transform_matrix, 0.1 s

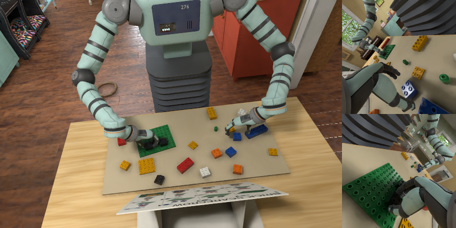R 427 -178 818, 2 2 -100, -23 97 1, 26, tips 13 19 104, 18 57 105, 3 57 106. L 427 201 832, 0 0 -100, 15 99 0, 68, tips 12 1 104, 17 -80 106, 3 -80 105. Base. Camera 965 -72 1594, -67 0 -75, 9 99 -8
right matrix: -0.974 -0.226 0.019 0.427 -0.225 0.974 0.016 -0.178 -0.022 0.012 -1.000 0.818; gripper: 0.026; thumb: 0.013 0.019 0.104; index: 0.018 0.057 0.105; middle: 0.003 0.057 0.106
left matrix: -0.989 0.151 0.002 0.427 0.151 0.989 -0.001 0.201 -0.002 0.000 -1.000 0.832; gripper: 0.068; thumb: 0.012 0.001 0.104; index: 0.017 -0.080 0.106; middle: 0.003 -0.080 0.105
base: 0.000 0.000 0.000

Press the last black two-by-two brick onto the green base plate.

right matrix: -0.974 -0.226 0.019 0.427 -0.226 0.974 0.016 -0.177 -0.022 0.011 -1.000 0.817; gripper: 0.011; thumb: 0.015 0.043 0.096; index: 0.017 0.042 0.100; middle: 0.003 0.047 0.102
left thumb: 0.013 0.001 0.104
